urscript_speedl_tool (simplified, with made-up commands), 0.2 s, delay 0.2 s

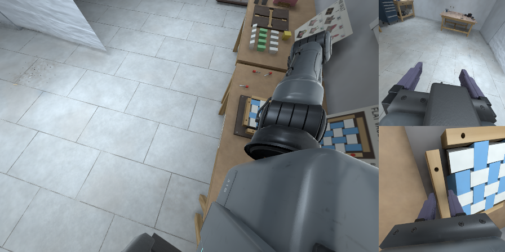R 454 731 230, 9 95 31, 26 -32 91, 32. L -558 296 -241, -93 35 14, 16 2 99, 94. Base. Head -62 69. Camera 790, 0 93 36, 100 0 0

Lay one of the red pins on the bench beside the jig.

right: speedl(in_tool([0.001, 0.027, 0.014, 0.00, 0.00, 0.00]), a=5)
right: rq_move(168)
left: speedl(in_tool([0.000, 0.000, 0.000, 0.00, 0.00, 0.00]), a=5)
left: rq_move(0)
set_base([0.000, 0.000, 0.00])
set_head([0.00, 0.00])
